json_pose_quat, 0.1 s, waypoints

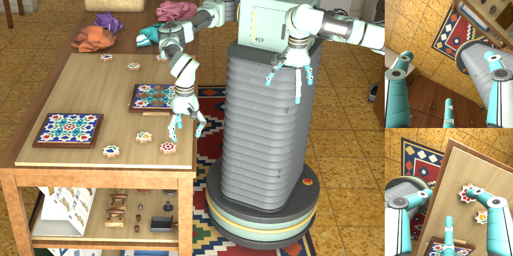R 629 -100 78, 1 -1 -100, 29 -96 1, 74, tips 0 -45 147, 39 23 147, -39 23 147. L 424 192 224, 0 0 -100, 0 -100 0, 142, tips 0 82 147, 71 -41 147, -71 -41 147. Base. Camera 1904 569 1018, -75 -38 -54, -45 89 1
{"right": {"position": [0.629, -0.100, 0.078], "rotation": [0.003, 0.989, 0.145, 0.003], "gripper": 0.074, "thumb": [0.000, -0.045, 0.147], "index": [0.039, 0.023, 0.147], "middle": [-0.039, 0.023, 0.147]}, "left": {"position": [0.424, 0.192, 0.224], "rotation": [0.000, 1.000, 0.001, 0.001], "gripper": 0.142, "thumb": [0.000, 0.082, 0.147], "index": [0.071, -0.041, 0.147], "middle": [-0.071, -0.041, 0.147]}, "base": [0.000, 0.000, 0.000]}

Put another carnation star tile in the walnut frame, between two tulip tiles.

{"right": {"position": [0.630, -0.100, 0.077], "rotation": [0.002, 0.989, 0.148, 0.003], "gripper": 0.075, "thumb": [0.000, -0.046, 0.147], "middle": [-0.040, 0.023, 0.147]}, "left": {"position": [0.425, 0.192, 0.224]}, "base": [0.069, 0.041, -0.153]}
